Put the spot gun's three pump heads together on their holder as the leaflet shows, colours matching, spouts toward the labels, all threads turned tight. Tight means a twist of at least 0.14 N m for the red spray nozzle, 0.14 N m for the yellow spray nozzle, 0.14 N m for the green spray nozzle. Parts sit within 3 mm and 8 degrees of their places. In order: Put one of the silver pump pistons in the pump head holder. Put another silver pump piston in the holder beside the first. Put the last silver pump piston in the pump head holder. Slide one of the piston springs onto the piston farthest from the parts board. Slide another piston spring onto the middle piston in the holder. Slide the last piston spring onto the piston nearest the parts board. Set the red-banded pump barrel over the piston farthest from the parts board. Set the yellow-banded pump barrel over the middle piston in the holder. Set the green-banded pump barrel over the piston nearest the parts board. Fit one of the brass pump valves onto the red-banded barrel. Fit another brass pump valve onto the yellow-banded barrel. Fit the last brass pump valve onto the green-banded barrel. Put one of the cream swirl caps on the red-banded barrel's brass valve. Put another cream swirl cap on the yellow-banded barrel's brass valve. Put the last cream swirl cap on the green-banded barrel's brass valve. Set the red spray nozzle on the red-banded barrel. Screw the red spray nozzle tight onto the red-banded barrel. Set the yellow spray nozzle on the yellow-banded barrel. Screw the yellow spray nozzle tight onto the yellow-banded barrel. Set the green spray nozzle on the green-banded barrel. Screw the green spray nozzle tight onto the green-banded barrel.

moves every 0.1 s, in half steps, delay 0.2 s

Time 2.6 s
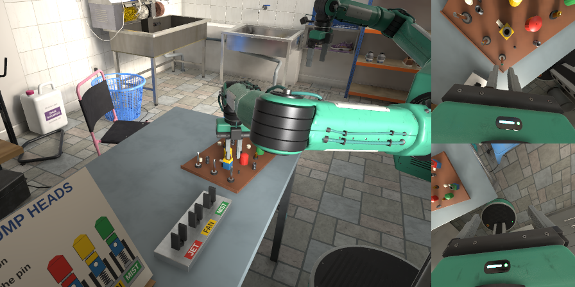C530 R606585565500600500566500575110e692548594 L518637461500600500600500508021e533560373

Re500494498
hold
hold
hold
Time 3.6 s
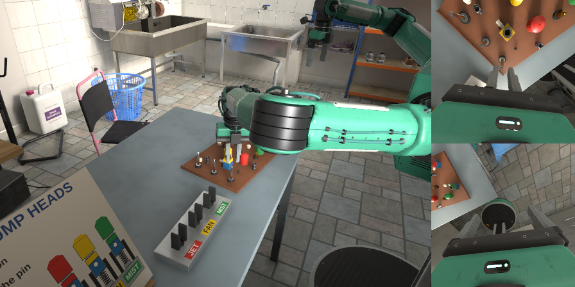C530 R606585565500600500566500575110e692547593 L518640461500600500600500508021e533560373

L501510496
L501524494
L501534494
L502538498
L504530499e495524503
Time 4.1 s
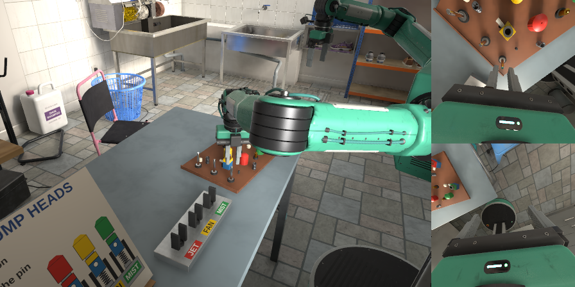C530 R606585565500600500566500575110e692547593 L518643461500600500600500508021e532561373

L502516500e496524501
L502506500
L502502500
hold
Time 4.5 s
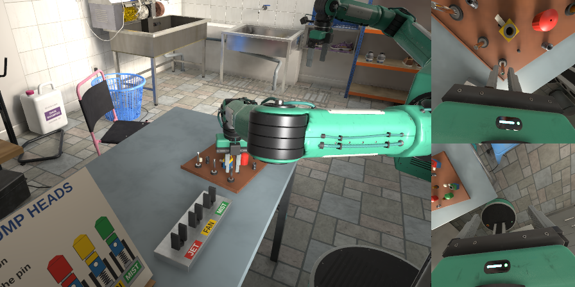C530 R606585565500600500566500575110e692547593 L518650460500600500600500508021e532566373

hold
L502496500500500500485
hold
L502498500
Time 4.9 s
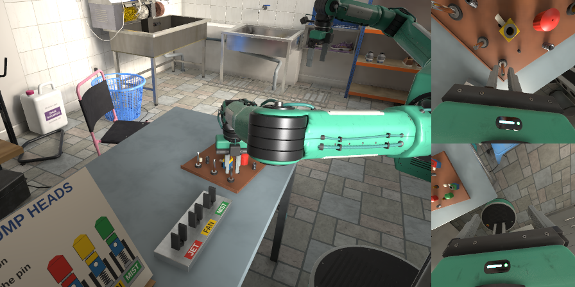C530 R606585565500600500566500575110e692547593 L518650460500600500600500508020e532566373

hold
hold
hold
L502482500
L502464498
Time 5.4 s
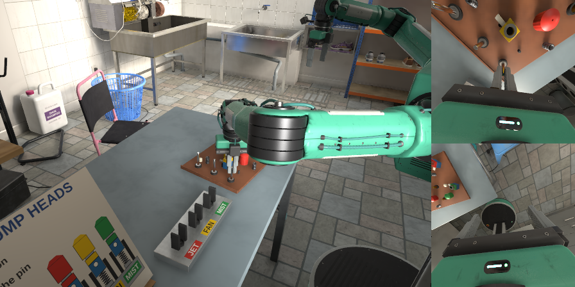C530 R606585565500600500566500575110e692547593 L518650460500600500600500508007e532566373

L497440486500502500500
L488426470500504500500
L475436446500512500500
L464456424500518500500e528504439
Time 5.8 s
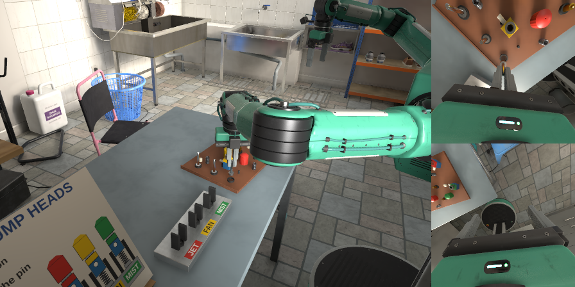C530 R606585565500600500566500575110e692547593 L517641458500600500600500507007e533565371

L457472413500520500500e532512436
L455482413500520502500e531518443
L455484413500518502500
L457482413498518500500
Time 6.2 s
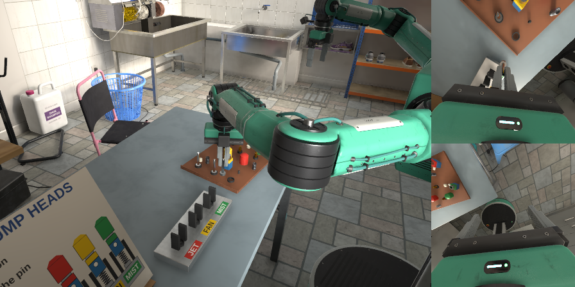C530 R606585565500600500566500575110e692547593 L508632441500600500600500494007e539566357

L457484413498518500500
L457484411500518502500
L457482411500520502500
L457482413498520502500
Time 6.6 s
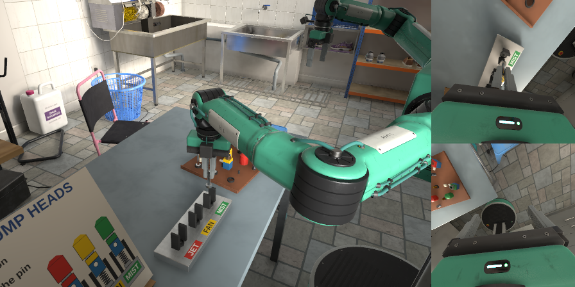C530 R606585565500600500566500575110e692547593 L498629422500600500598500480007e547572345

L458482415498518502500
L458482415500518500500
L461488420500518500500
L467498431498516502500
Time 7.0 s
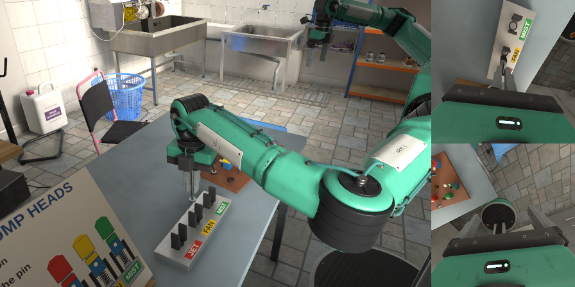C530 R606585565500600500566500575110e692547593 L489626402500600500594500465007e553577337

L479516455498510502500
L490530480
L498528492
L502518498
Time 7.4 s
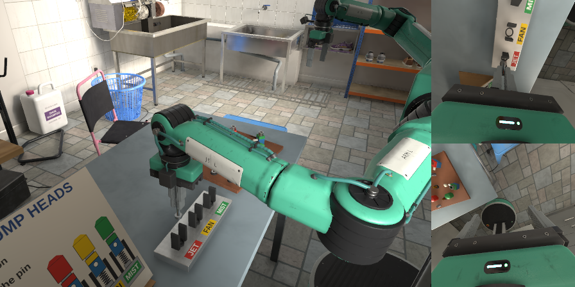C530 R606585565500600500566500575110e692547593 L482628389500600500590500456007e556579334

hold
hold
L502496502
hold
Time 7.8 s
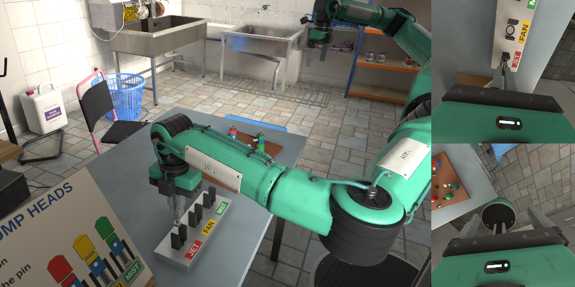C530 R606585565500600500566500575110e692547593 L482632388500600500590500456007e556579333

hold
hold
hold
L504498501
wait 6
L505500495
L506504489
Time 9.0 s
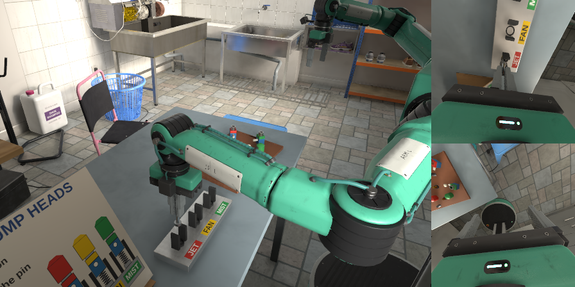C530 R606585565500600500566500575110e692547593 L482632388500600500590500456007e556579333

L505512487
L504522491500498500500
L504532497
L504540499
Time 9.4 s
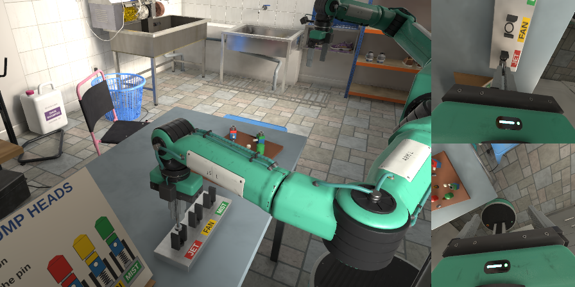C530 R606585565500600500566500575110e692547593 L482634386500600500590500457007e558580332

L504534499
L502522500
L502512502
L502510502
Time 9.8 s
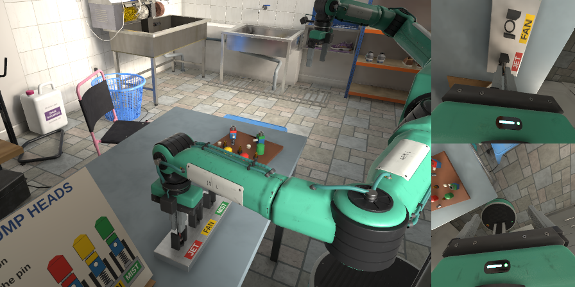C530 R606585565500600500566500575110e692547593 L483643386500600500590500457007e558580332

L502510500
L502510500
hold
hold
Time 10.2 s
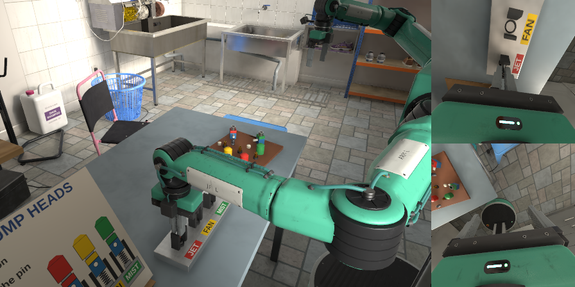C530 R606585565500600500566500575110e692547593 L483645386500600500590500457007e557580332

hold
L502496500500500502510
hold
hold
hold
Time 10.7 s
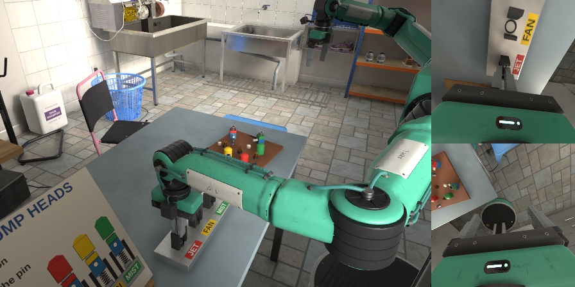C530 R606585565500600500566500575110e692547593 L483646386500600500590500457015e558580332

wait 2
L504480499
L502460502
L507442513
L513434532
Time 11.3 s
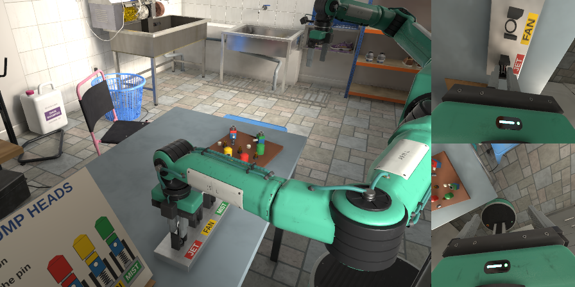C530 R606585565500600500566500575110e692547593 L483643386499600500590501457017e558580332

L519454563
L525482591500500500504
L527496603
L529498602
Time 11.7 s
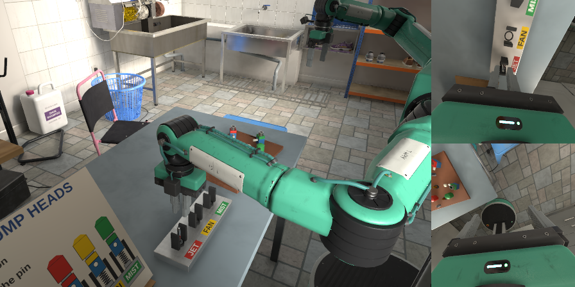C530 R606585565500600500566500575110e692547593 L484633393499600500590501457017e556579334

L531496602500500498500
L529494602e457470558
L529496602
L529494602
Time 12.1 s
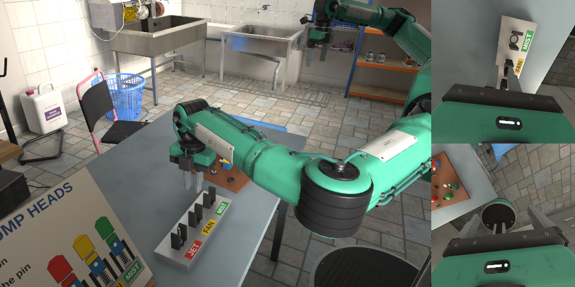C530 R606585565500600500566499575110e692547593 L490633416499600500590501457021e547575344

L529498602
L529496602
L529496602500500500500e462476583
L529498602
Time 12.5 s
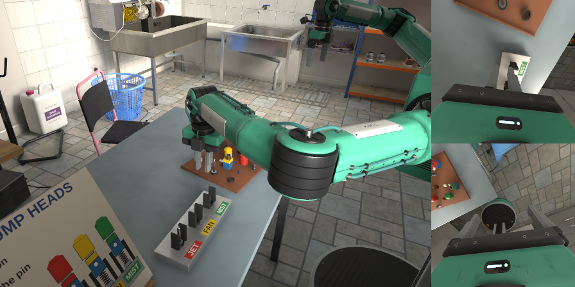C530 R606585565500600500566499575110e692547593 L496632442499600500590501457021e536568362

L528500596
L525506583
L518520556
L510534529
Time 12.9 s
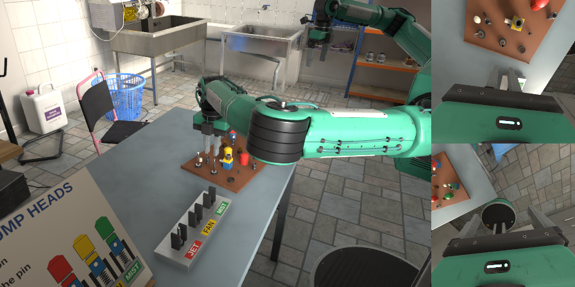C530 R606585565500600500566500575110e692547593 L502633464499600500590501457021e530565379

L504532511e494504522
L502520502
L502506498
hold
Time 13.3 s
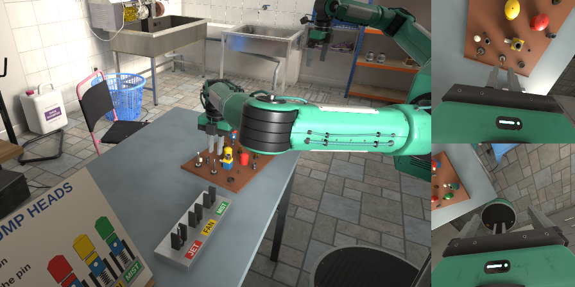C530 R606585565500600500566500575110e692547593 L503639471499600500590500457021e529566383

L502498500
hold
L502500500
L502510498
L500524498500498500500
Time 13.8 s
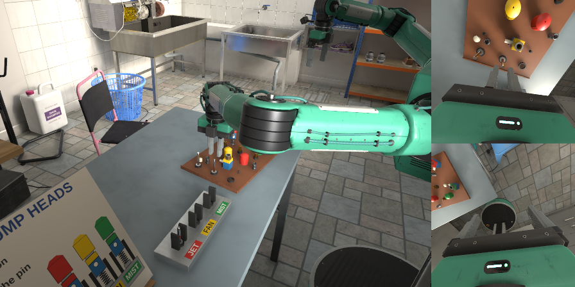C530 R606585565500600500566500575110e692547593 L503640470499600500590501457021e529566383

L500534498
L502540498
L502530500
L502516500
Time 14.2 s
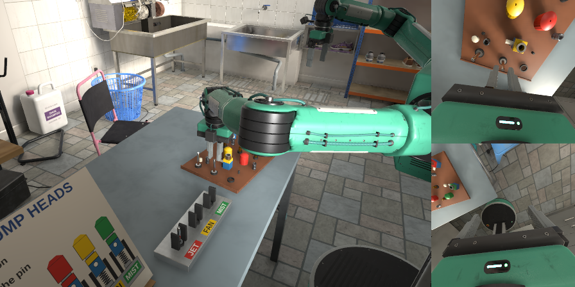C530 R606585565500600500566500575110e692547593 L503645470499600500591501458021e528568384

L502504500
L502500500
L502500500500500500486
hold
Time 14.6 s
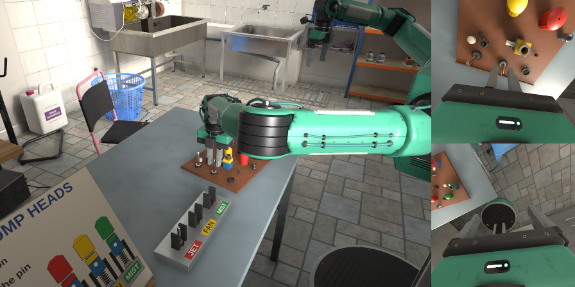C530 R606585565500600500566500575110e692547593 L503650470499600500591501458021e528570384

hold
hold
hold
L502498500500500500497
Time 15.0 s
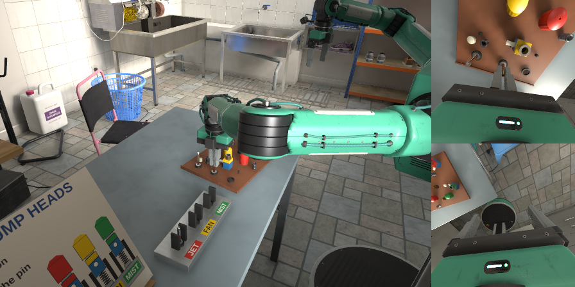C530 R606585565500600500566500575110e692547593 L503650470499600500591500458007e528571384

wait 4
L502498498
hold
hold
hold
L502480500
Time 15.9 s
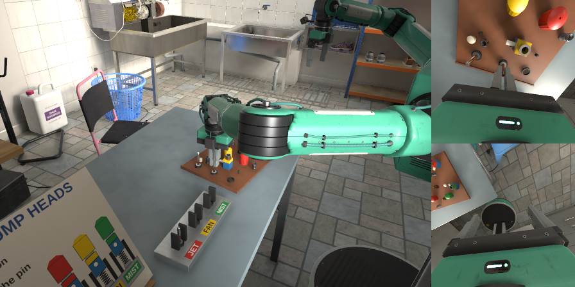C530 R606585565500600500566500575110e692547593 L503650470500600500591500458007e528571384

L501462494
L497448468
L491444438e517482445
L487452417
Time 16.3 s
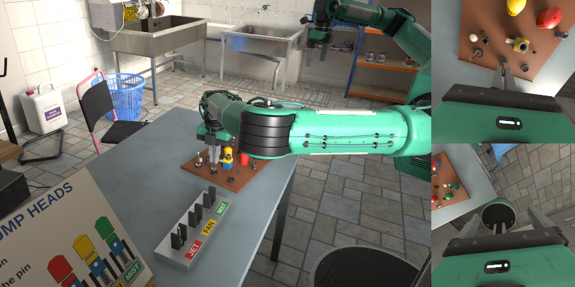C530 R606585565500600500566500575110e692547593 L503645469499600500591500458007e528570383

L484464403
L483470399
L484470401
L484470401500502502500
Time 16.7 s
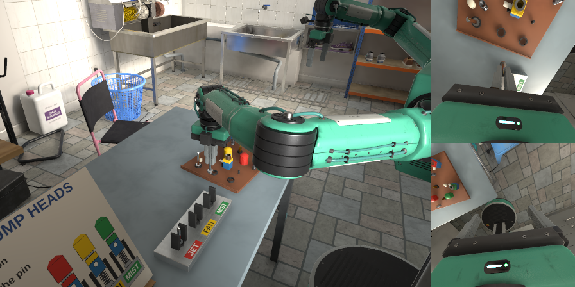C530 R606585565500600500566500575110e692547593 L499636449500600500591501458007e534568367

L486472401
L486470401
L484470401
L485476407
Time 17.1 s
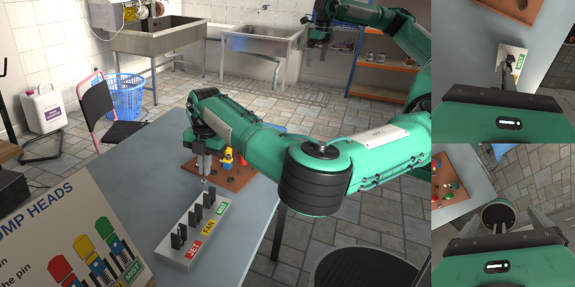C530 R606585565500600500566500575110e692547593 L496630427499600501590501457007e543572350

L487484419
L492506442
L496526470
L500528488
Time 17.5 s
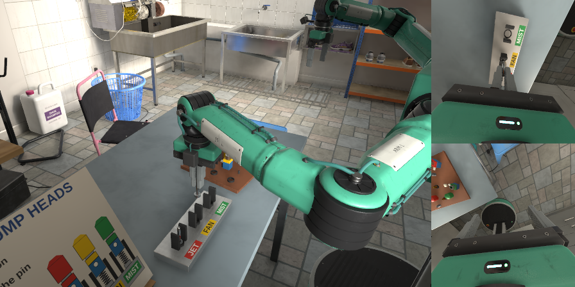C530 R606585565500600500566500575110e692547593 L492626407499600501590501457007e552577338

L502520498
hold
L504500499
hold
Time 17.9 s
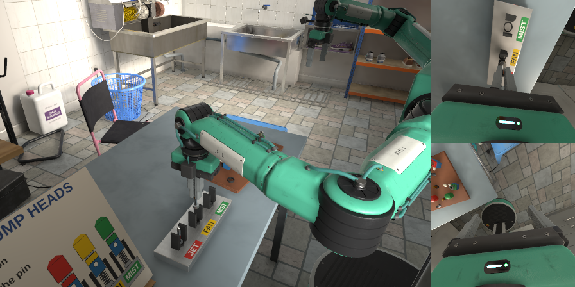C530 R606585565500600500566500575110e692547593 L492632405499600500590501457007e554578336

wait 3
L502496502
L503496504
hold
hold
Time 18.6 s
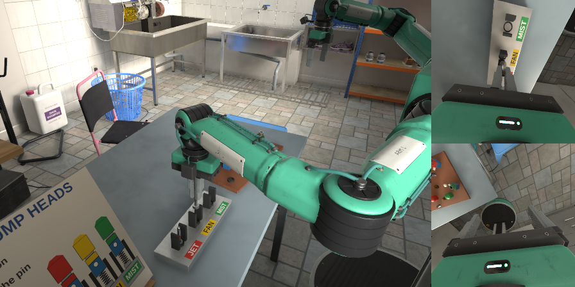C530 R606585565500600500566500575110e692547593 L492632405499600500590501457007e554578336

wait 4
L502506500
L500518502
L500534502
L502542500
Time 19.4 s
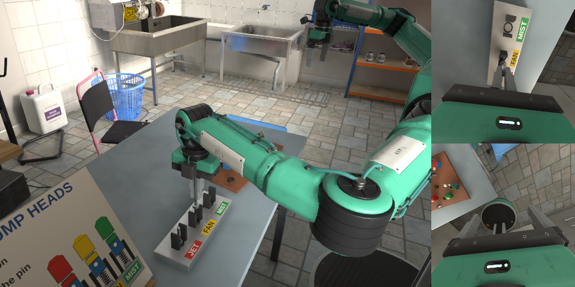C530 R606585565500600500566500575110e692547593 L492633405499600500590501457007e554578336

L502538500
L502528502
L502520502
L502514500
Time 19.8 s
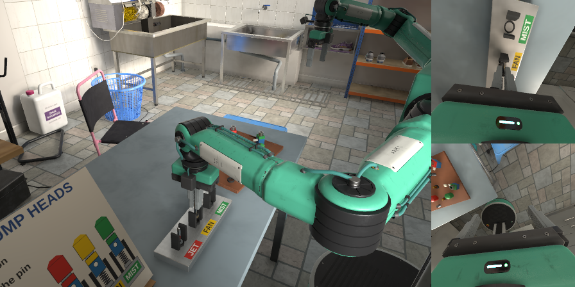C530 R606585565500600500566500575110e692547593 L491642405499600500590501457007e553579337

L504508499
L504508499
L502506500
hold
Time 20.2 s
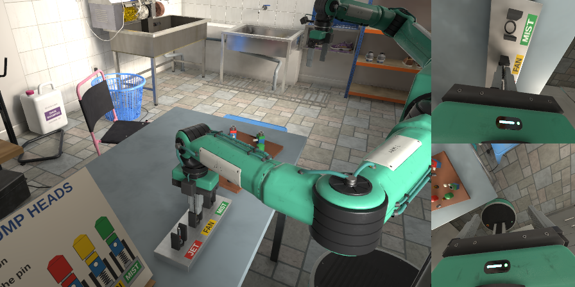C530 R606585565500600500566500575110e692547593 L492645405499600500590501457007e553579337

L502498500
hold
hold
L502498500500500500510
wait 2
